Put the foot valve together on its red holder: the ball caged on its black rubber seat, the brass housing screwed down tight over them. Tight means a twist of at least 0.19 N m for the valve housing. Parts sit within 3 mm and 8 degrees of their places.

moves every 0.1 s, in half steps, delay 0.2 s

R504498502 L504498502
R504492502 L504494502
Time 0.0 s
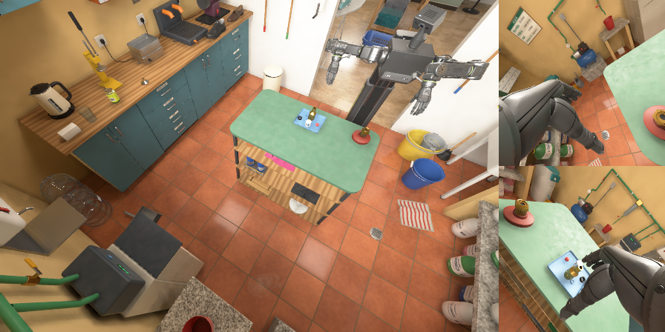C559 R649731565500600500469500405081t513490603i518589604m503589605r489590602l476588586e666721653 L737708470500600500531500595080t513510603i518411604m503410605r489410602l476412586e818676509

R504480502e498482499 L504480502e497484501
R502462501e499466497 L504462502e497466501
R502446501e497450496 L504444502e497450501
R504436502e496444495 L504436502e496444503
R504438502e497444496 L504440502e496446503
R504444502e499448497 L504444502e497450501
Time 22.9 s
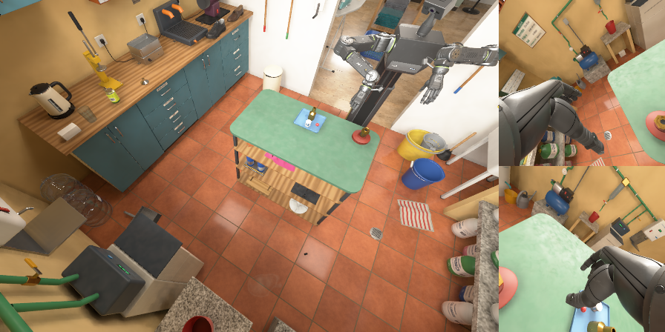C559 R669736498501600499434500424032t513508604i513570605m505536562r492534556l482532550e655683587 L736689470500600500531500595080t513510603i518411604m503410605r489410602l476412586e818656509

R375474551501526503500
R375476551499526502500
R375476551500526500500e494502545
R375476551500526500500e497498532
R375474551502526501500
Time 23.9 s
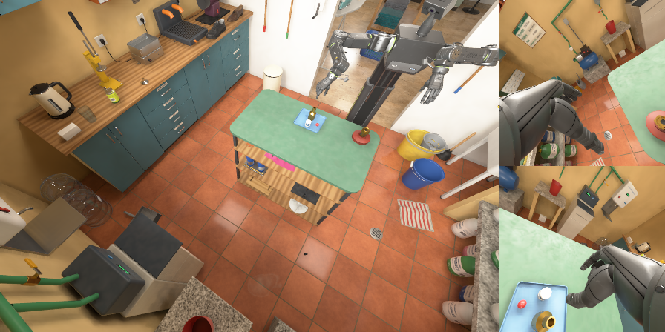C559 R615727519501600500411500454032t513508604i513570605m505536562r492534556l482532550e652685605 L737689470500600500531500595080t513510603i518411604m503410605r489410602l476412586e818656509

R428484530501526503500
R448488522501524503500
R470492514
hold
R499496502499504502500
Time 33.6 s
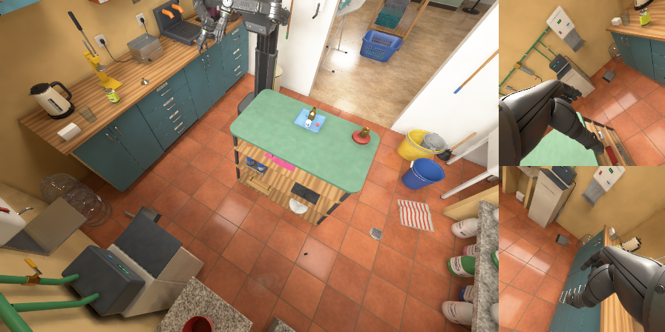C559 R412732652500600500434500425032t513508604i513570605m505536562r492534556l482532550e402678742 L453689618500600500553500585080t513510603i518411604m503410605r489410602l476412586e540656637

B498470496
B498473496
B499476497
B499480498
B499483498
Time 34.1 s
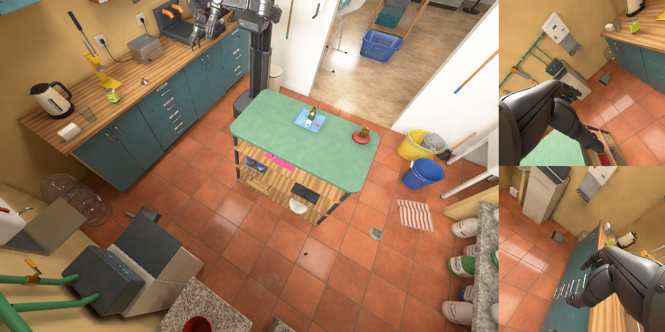C559 R397731663500600500432500426032t513508604i513570605m505536562r492534556l482532550e390678753 L438688629500600500554500584080t513510603i518411604m503410605r489410602l476412586e526656646

B499486498
B499489499
B500492499
B500495500
hold
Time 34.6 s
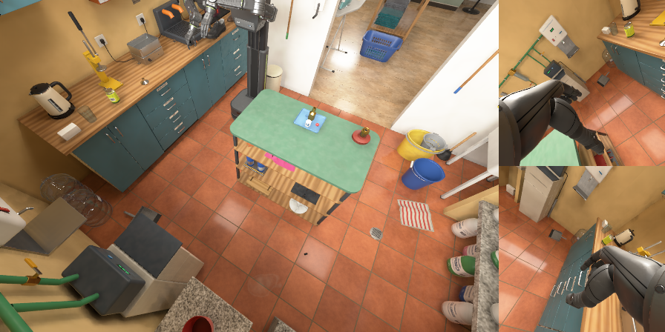C559 R391731668500600500432500427032t513508604i513570605m505536562r492534556l482532550e384678758 L431689634500600500554500584080t513510603i518411604m503410605r489410602l476412586e519656650

hold
hold
hold
hold
hold
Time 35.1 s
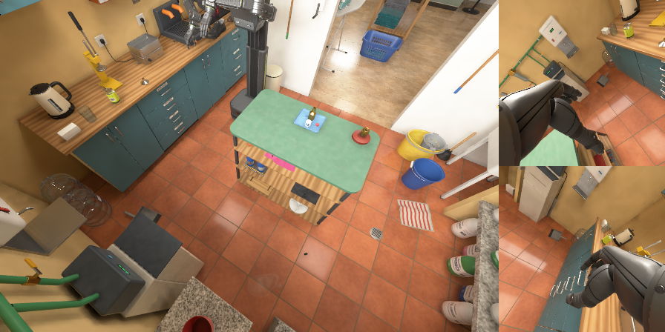C559 R390731668500600501432500427032t513508604i513570605m505536562r492534556l482532550e384678758 L430689634500600500554500584080t513510603i518411604m503410605r489410602l476412586e519656651

B501500500
B503500500
B506500500
B508500500
B511501500
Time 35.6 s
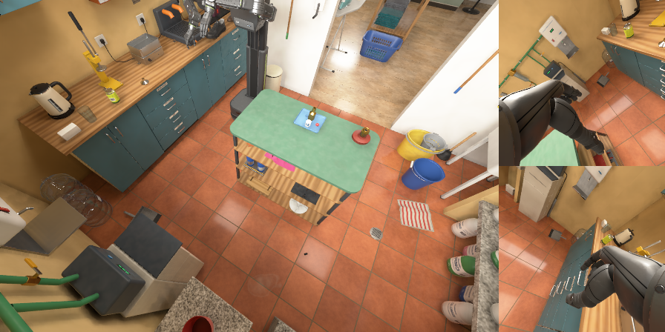C559 R390731668500600500432500427032t513508604i513570605m505536562r492534556l482532550e383678757 L430688634500600500554500584080t513510603i518411604m503410605r489410602l476412586e518656650

B513501500
B516501500
B518500501
B521501501
B523501500
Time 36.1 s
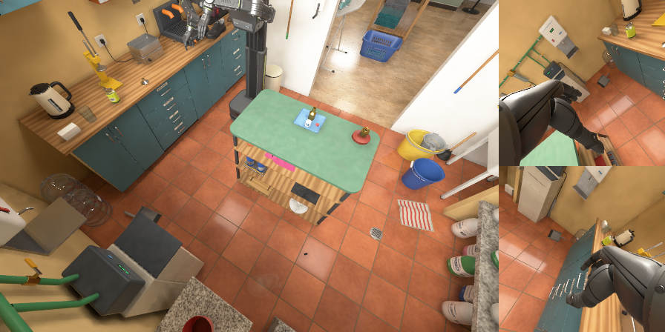C559 R386731662500600500432500427032t513508604i513570605m505536562r492534556l482532550e379678751 L426688628500600500554500584080t513510603i518411604m503410605r489410602l476412586e514656643

B526501500
B528501500
B530501501
B532501501
B535502500
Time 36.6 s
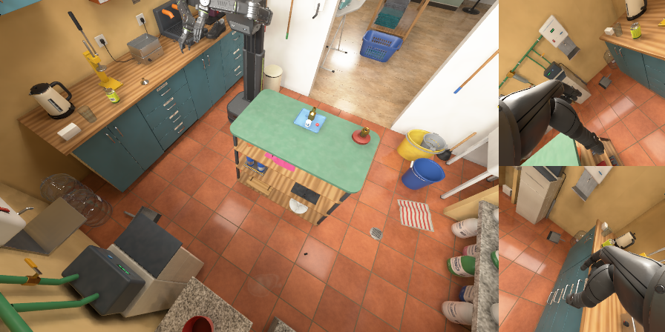C559 R380731652500600500432500427032t513508604i513570605m505536562r492534556l482532550e374678741 L420688618500600500554500584080t513510603i518411604m503410605r489410602l476412586e509656634

B537502500
B538502501
B540501501
B543501500
B545502500
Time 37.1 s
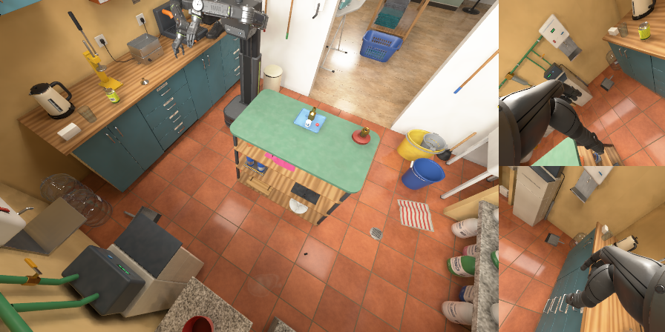C559 R370732633500600501432500426032t513508604i513570605m505536562r492534556l482532550e362678721 L410689599500600500554500584080t513510603i518411604m503410605r489410602l476412586e498656614

B546502501
B547502501
B549502501
B551502501
B552502501
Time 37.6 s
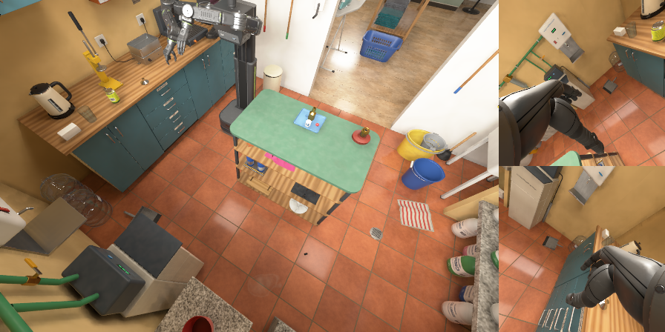C559 R358732612500600501433500426032t513508604i513570605m505536562r492534556l482532550e349678699 L398689578500600500554500584080t513510603i518411604m503410605r489410602l476412586e486656593

B553502500
B554502500
B556502501
B557503501
B557503501
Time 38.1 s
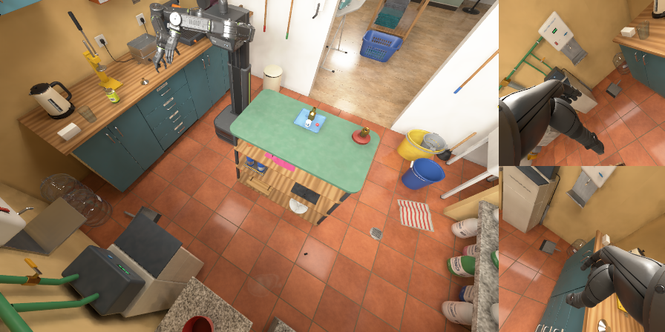C559 R345731590500600500433500426032t513508604i513570605m505536562r492534556l482532550e338678679 L386689556500600500554500584080t513510603i518411604m503410605r489410602l476412586e474656573

B557503501
B558502501
B559502501
B560502501
B560503500
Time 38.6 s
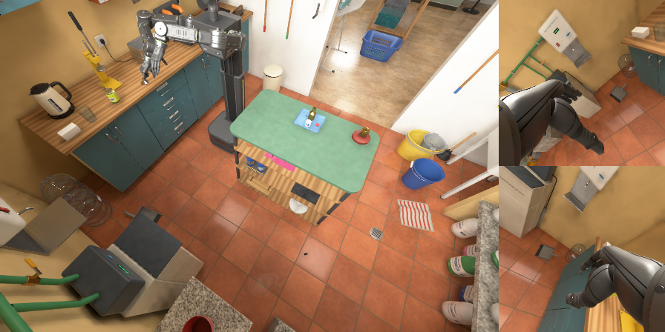C559 R329731560500600500433500426032t513508604i513570605m505536562r492534556l482532550e320678647 L370688526500600500553500585080t513510603i518411604m503410605r489410602l476412586e456656541

B560503500
B560502501
B560502501
B560503501
B560503501
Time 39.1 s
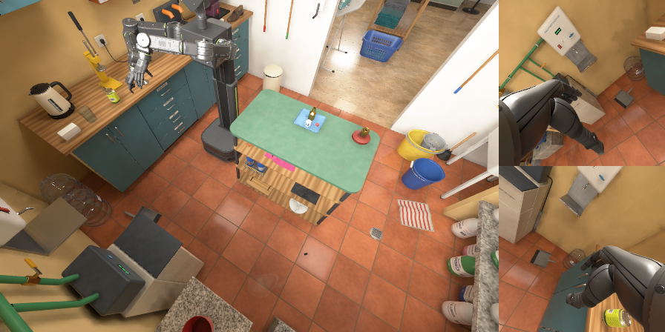C559 R315731535500600501433500426032t513508604i513570605m505536562r492534556l482532550e307678624 L355689501500600500553500585080t513510603i518411604m503410605r489410602l476412586e444656519

B560502501
B559502501
B558502501
B557502501
B557503501
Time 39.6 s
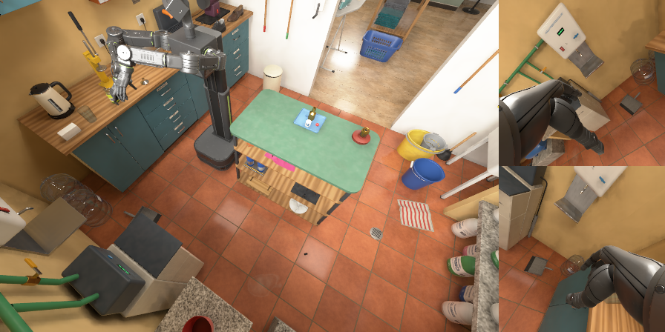C559 R298732504500600501433500425032t513508604i513570605m505536562r492534556l482532550e288678591 L338689470500600500553500585080t513510603i518411604m503410605r489410602l476412586e425656486

B556503500
B555502500
B554502501
B553502501
B551502501
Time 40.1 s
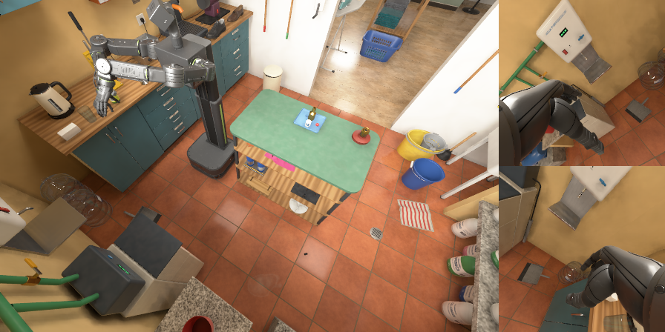C559 R283731477500600501434500425032t513508604i513570605m505536562r492534556l482532550e273678564 L324689444500600500552500585080t513510603i518411604m503410605r489410602l476412586e411656460

B550502501
B548502500
B547502500
B545502501
B543502501
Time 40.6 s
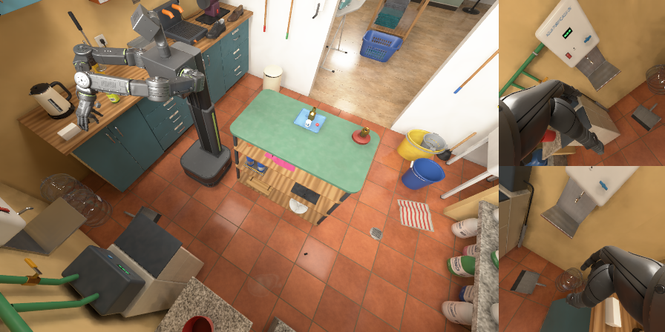C559 R271731456500600500434500425032t513508604i513570605m505536562r492534556l482532550e263678546 L312688423500600500552500585080t513510603i518411604m503410605r489410602l476412586e401656441

B541502501
B540501500
B538501500
B535502501
B533502501
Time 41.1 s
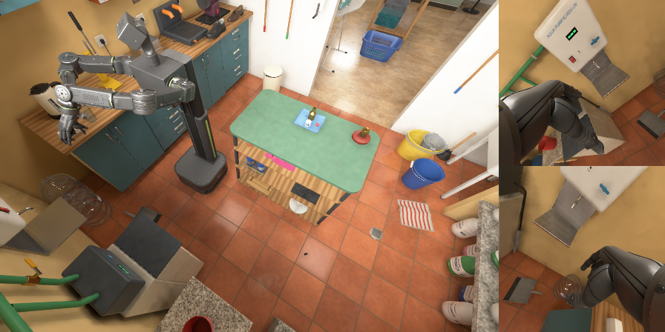C559 R260731434500600501434500425032t513508604i513570605m505536562r492534556l482532550e250678522 L301688401500600500552500585080t513510603i518411604m503410605r489410602l476412586e388656418

B531501500
B529501500
B527501500
B525501500
B522501501
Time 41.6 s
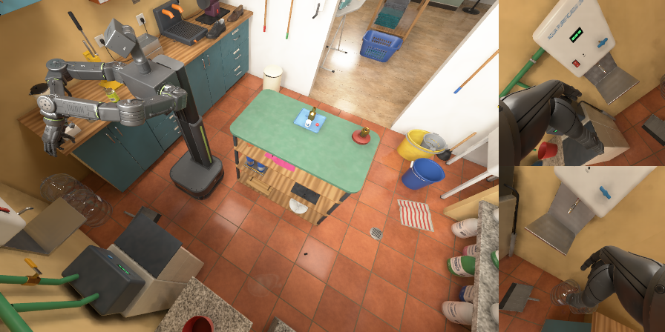C559 R252731420500600501434500425032t513508604i513570605m505536562r492534556l482532550e243678510 L293689387500600500552500585080t513510603i518411604m503410605r489410602l476412586e382656406

B519501501
B517501500
B514501500
B512500500
B509500500
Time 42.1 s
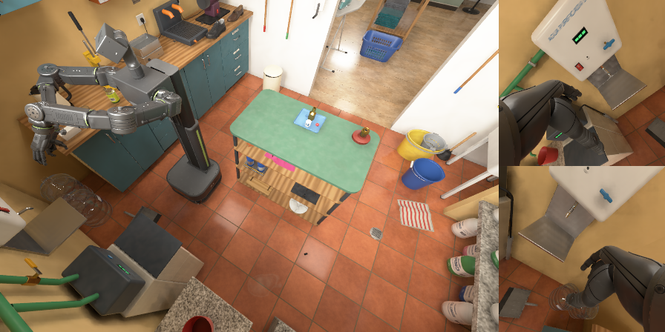C559 R247731409500600501434500425032t513508604i513570605m505536562r492534556l482532550e237678498 L288688376500600500552500585080t513510603i518411604m503410605r489410602l476412586e376656395

B507500500
B504500500
hold
hold
hold
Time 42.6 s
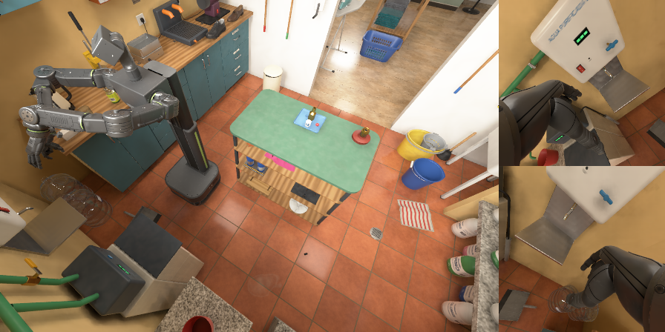C559 R244732406500600501434500425032t513508604i513570605m505536562r492534556l482532550e236678496 L286689373500600500552500586080t513510603i518411604m503410605r489410602l476412586e374656392

B501500497
B502501490
B505503479
B507504467
B510505456
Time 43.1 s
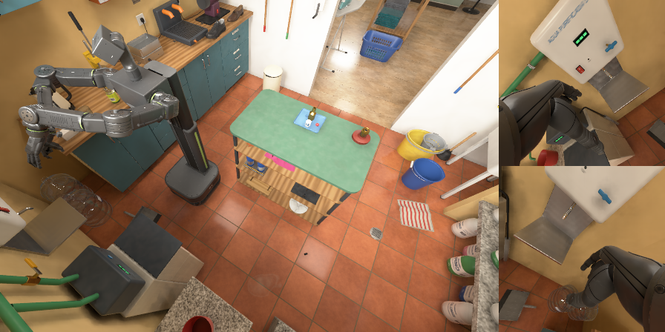C559 R243731408500600501433500426032t513508604i513570605m505536562r492534556l482532550e236678498 L283688374500600500554500584080t513510603i518411604m503410605r489410602l476412586e371656390

B512506447
B514507438
B516508431
B517508426
B518508422
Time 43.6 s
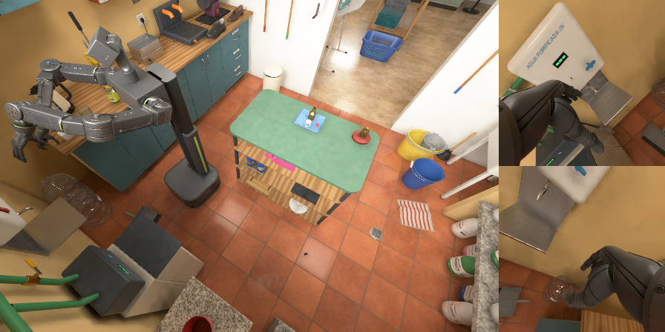C559 R227731425500600501420500440032t513508604i513570605m505536562r492534556l482532550e238678517 L261689384500600500568500573080t513510603i518411604m503410605r489410602l476412586e348656384

B518508420
B518509420
B518509421
B517508424
B516507429
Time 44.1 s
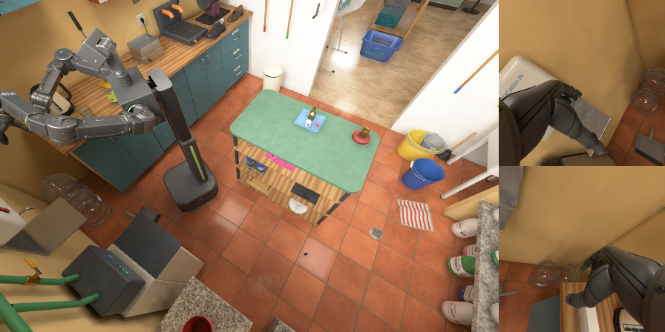C559 R210732457500600501406500466032t513508604i513570605m505536562r492534556l482532550e247678543 L231689409500600500586500550080t513510603i518411604m503410605r489410602l476412586e314656383

B515507436
B513507443
B511506452
B508504463
B506503474
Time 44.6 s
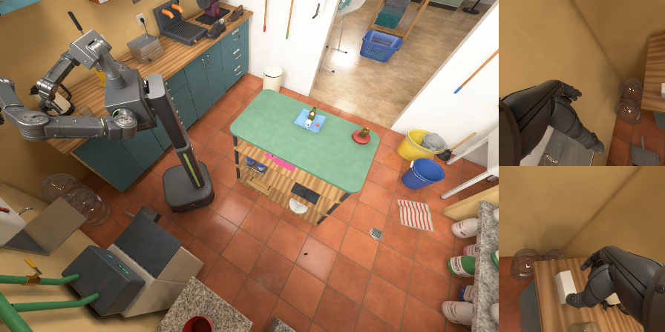C559 R204732485500600500401500487032t513508604i513570605m505536562r492534556l482532550e257678558 L213689433500600500595500530080t513510603i518411604m503410605r489410602l476412586e292656388

B503502485
B500501493
B496503491
B490507480
B485511467
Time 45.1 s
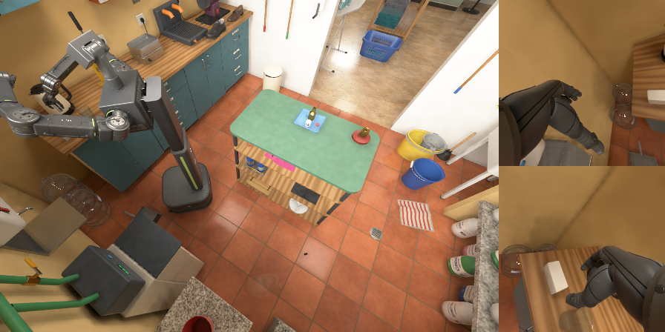C559 R204732496500600500400500496032t513508604i513570605m505536562r492534556l482532550e264678564 L208689443500600500598500521080t513510603i518411604m503410605r489410602l476412586e283656392

B480514456
B476518447
B472521438
B469524431
B467526426
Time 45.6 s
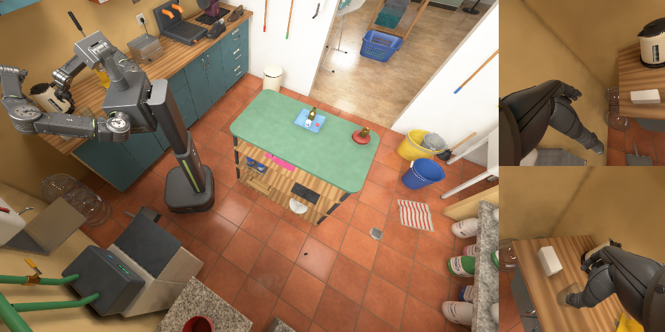C559 R220731513500600500401500511032t513508604i513570605m505536562r492534556l482532550e293678572 L217688460500600500600500506080t513510603i518411604m503410605r489410602l476412586e282656399

B466527422
B465528420
B465528420
B466527423
B467526427
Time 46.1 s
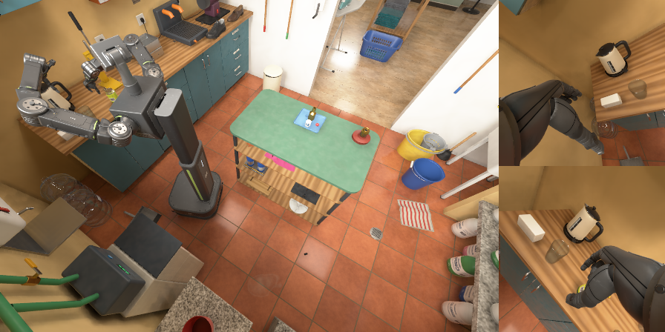C559 R257731536500600500408500539032t513508604i513570605m505536562r492534556l482532550e344678572 L239688487500600500598500478080t513510603i518411604m503410605r489410602l476412586e285656410

B470524432
B473521438
B477518447
B481514458
B486510469
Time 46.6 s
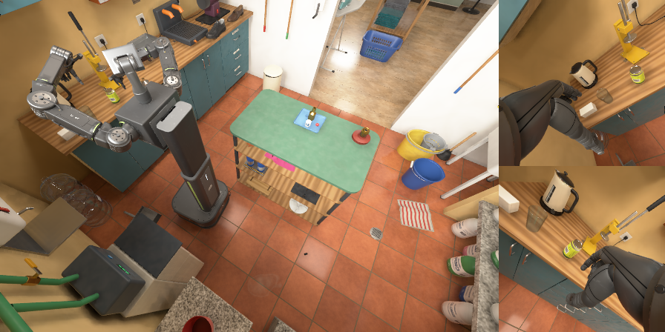C559 R294731548500600500420500561032t513508604i513570605m505536562r492534556l482532550e385678562 L264688504500600500589500454080t513510603i518411604m503410605r489410602l476412586e289656419

B491506480
hold
hold
hold
R501500498 L502500496 B500500499
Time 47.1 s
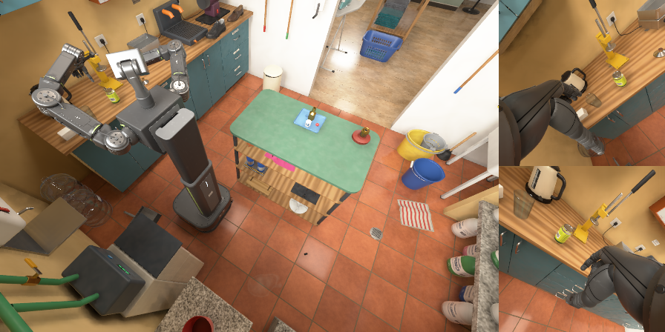C559 R307731550500600500426500567032t513508604i513570605m505536562r492534556l482532550e396678557 L273688509500600500585500447080t513510603i518411604m503410605r489410602l476412586e290656421

R505502496 L506502494
R506508494e498514499 L506510494e501516503
R503518495e496524500 L503520495e500526504
R499530497e496534500 L499530497e500536504
R498538499e496540500 L498536499e501542503
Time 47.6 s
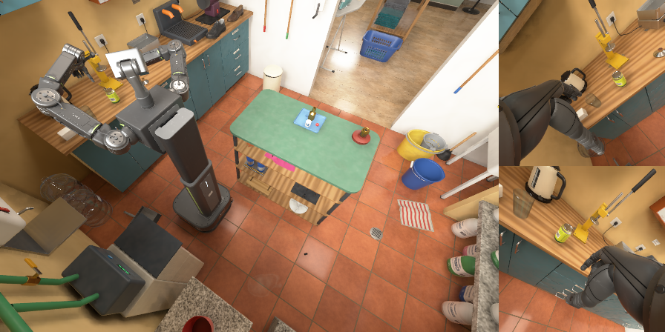C559 R307732550500600500426500567032t513508604i513570605m505536562r492534556l482532550e396678558 L273689509500600500585500447080t513510603i518411604m503410605r489410602l476412586e290656421

R499546497e496546498 L499546497e501548503
R502552496e498554499 L502552496e501554503
R502558496e496558500 L503558495e499558502
R502562496e496560500 L502562496e497562501
R501560498e496560500 L500562496e496562503
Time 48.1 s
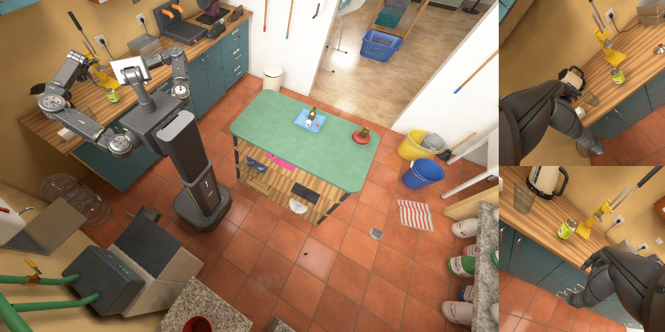C559 R307742550500600500426500567032t513508604i513570605m505536562r492534556l482532550e396689558 L273699509500600500585500447080t513510603i518411604m503410605r489410602l476412586e290667421

R499558497e496558500 L499560497e499560502
R499554497e496556500 L500556496e499558502
R502554496e496556500 L502554496e501556503
R502552496e497554501 L502552496e501556503
R502554496e497556501 L502552496e501558503
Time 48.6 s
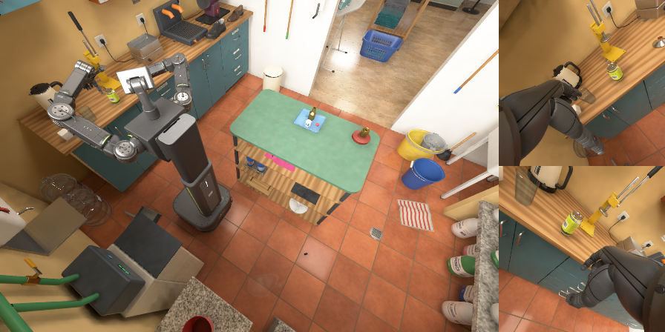C559 R307755550501600500426500567032t513508604i513570605m505536562r492534556l482532550e396701558 L273712509500600500585500447080t513510603i518411604m503410605r489410602l476412586e290679421

R501554498e496558500 L502554496e501560503
R501556498e496558500 L500556496e499560502
R501554498e497556501 L500554496e499558502
R502552496e497554501 L500552496e501556503
R500552496e496556500 L502554496e500558504
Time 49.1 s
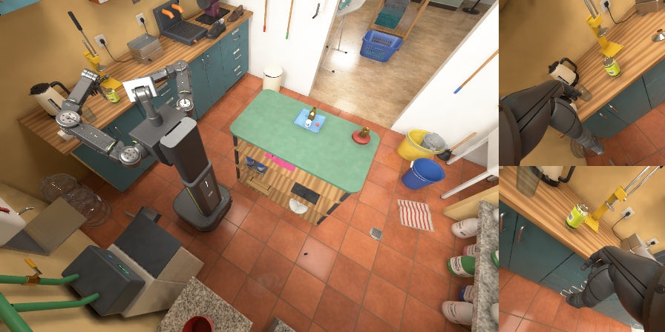C559 R307765550501600500426500567032t513508604i513570605m505536562r492534556l482532550e396711558 L273722509500600500585500447080t513510603i518411604m503410605r489410602l476412586e290688421

R500552496e496556500 L501554498e500558504
R499552497e496554500 L501552498e500556504
R501550498e498552499 L499550497e501554503
R501554498e498556499 L502554496e501556503
R502552496e498556499 L502554496e501558503
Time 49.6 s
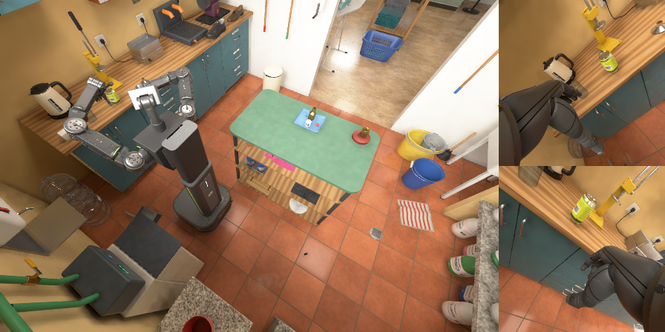C559 R307778550500600500426500567032t513508604i513570605m505536562r492534556l482532550e396724558 L273735509500600500585500447080t513510603i518411604m503410605r489410602l476412586e290702421

R502556496e497558501 L502556496e499560502
R501554498e497556501 L500554496e499558502
R501552498e497556501 L500552496e499556502
R501550498e497554501 L501550498e501554503
R502548496e498552499 L501548498e501554503
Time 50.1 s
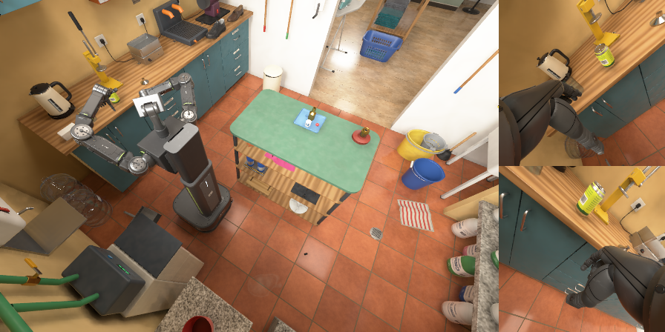C559 R307789550500600500426500567032t513508604i513570605m505536562r492534556l482532550e396736558 L273746509500600500585500447080t513510603i518411604m503410605r489410602l476412586e290714421

R502552496e496554500 L501552498e501556503
R499554497e496554500 L502554496e499558502
R499552497e496554500 L502552496e499556502
R499552497e496554500 L500552496e499554502
R501548498e498552499 L499550497e501552503
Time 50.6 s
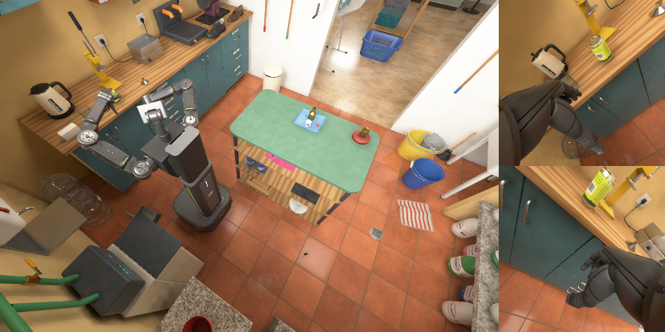C559 R307799550500600500426500567032t513508604i513570605m505536562r492534556l482532550e396745558 L273756509500600500585500447080t513510603i518411604m503410605r489410602l476412586e290722421

R501550498e498554499 L499552497e501554503
R501550498e498554499 L501550498e501556503
R501552498e498556499 L502552496e501558503
R502554496e498556499 L502554496e499558502
R502554496e498556499 L502554496e499558502
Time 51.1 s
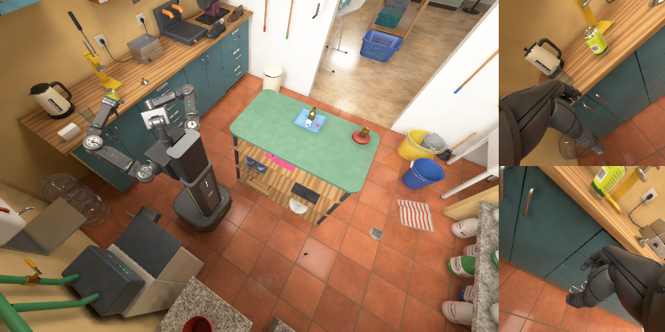C559 R307811550500600500426500567032t513508604i513570605m505536562r492534556l482532550e396758558 L273768509500600500585500447080t513510603i518411604m503410605r489410602l476412586e290736421

R501554498e497556501 L501554498e499558502
R501552498e497554501 L501552498e501556503
R501550498e498554499 L501552498e501554503
R499546497e498552499 L502548496e501554503
R499542497e498550499 L502542496e503552504
